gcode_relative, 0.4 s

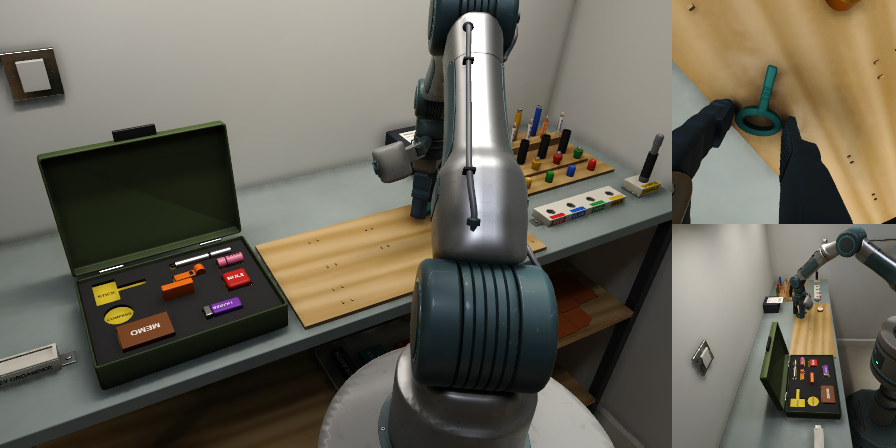R 572 -317 888, -7 7 -99, -66 74 10, 60. Base. Camera -265 309 1572, 73 -37 -57, -44 -90 2

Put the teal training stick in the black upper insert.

G91 G1 X0.2 Y-1.2 Z-1.7 A0.0 B0.0 C0.0 S51.3
